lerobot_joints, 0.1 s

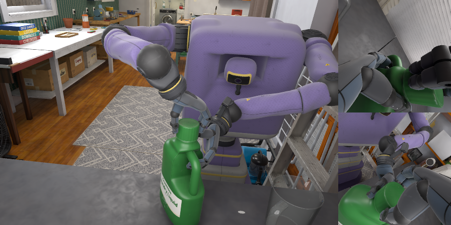R joints 103 36 -94 75 130 -81 -76, 532 -181 277, 0 -1 -100, -37 93 -1, 50, tips 17 6 106, 26 72 107, 7 72 107. L joints 85 -1 -108 91 1 -57 -142, 529 -179 216, 40 -92 0, -75 -33 58, 75, tips 17 0 107, 26 -91 106, 7 -91 106. Torso joints 315. Camera 1070 -185 579, -89 -8 -44, -11 99 4
{"right_j1.pos": 102.9, "right_j2.pos": 36.4, "right_j3.pos": -94.1, "right_j4.pos": 74.5, "right_j5.pos": 129.8, "right_j6.pos": -81.1, "right_j7.pos": -76.4, "right_grip.pos": 60, "right_thumb_x.pos": 17.0, "right_thumb_y.pos": 6.5, "right_thumb_z.pos": 105.6, "right_index_x.pos": 26.3, "right_index_y.pos": 71.6, "right_index_z.pos": 106.8, "right_middle_x.pos": 7.2, "right_middle_y.pos": 71.7, "right_middle_z.pos": 106.8, "left_j1.pos": 85.5, "left_j2.pos": -1.1, "left_j3.pos": -108.4, "left_j4.pos": 90.7, "left_j5.pos": 0.8, "left_j6.pos": -57.3, "left_j7.pos": -142.3, "left_grip.pos": 91, "left_thumb_x.pos": 17.1, "left_thumb_y.pos": -0.5, "left_thumb_z.pos": 107.2, "left_index_x.pos": 26.3, "left_index_y.pos": -91.1, "left_index_z.pos": 105.8, "left_middle_x.pos": 7.2, "left_middle_y.pos": -91.1, "left_middle_z.pos": 105.8, "t1.pos": 315.4}

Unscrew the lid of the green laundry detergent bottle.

{"right_j1.pos": 101.5, "right_j2.pos": 27.6, "right_j3.pos": -92.3, "right_j4.pos": 62.4, "right_j5.pos": 130.9, "right_j6.pos": -98.1, "right_j7.pos": -98.9, "right_grip.pos": 42, "right_thumb_x.pos": 19.2, "right_thumb_y.pos": 40.3, "right_thumb_z.pos": 98.5, "right_index_x.pos": 26.3, "right_index_y.pos": 48.1, "right_index_z.pos": 100.4, "right_middle_x.pos": 7.2, "right_middle_y.pos": 58.1, "right_middle_z.pos": 104.4, "left_j1.pos": 85.5, "left_j2.pos": -1.1, "left_j3.pos": -108.4, "left_j4.pos": 90.8, "left_j5.pos": 0.4, "left_j6.pos": -57.0, "left_j7.pos": -142.3, "left_grip.pos": 73, "left_thumb_x.pos": 13.5, "left_thumb_y.pos": -26.7, "left_thumb_z.pos": 107.3, "left_index_x.pos": 26.3, "left_index_y.pos": -67.9, "left_index_z.pos": 107.1, "left_middle_x.pos": 8.2, "left_middle_y.pos": -80.2, "left_middle_z.pos": 107.5, "t1.pos": 315.1}
